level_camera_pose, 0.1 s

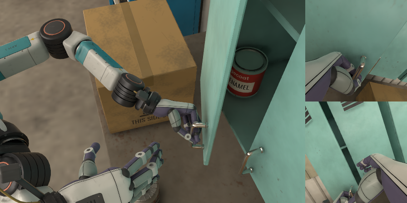R -68 475 257, 23 39 89, 96 -22 -16, 93, tips 15 -10 122, 21 103 119, 4 105 123, -13 105 119, -28 101 98. L 83 705 408, 40 44 -80, -89 0 -45, 0, tips 14 -43 120, 21 -50 120, 5 -50 120, -13 -54 120, -28 -51 106. Camera 1231, -3 80 60, 100 4 0
R483619314523539589596478484093t500500500i500500500m500500500r500500500l500500500 L521676352540544420411500455000t500500500i500500500m500500500r500500500l500500500

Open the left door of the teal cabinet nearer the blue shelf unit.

R483619315523539589596478484093 L509676357529544415405500468000t507466477i498519490m500506497r501508497
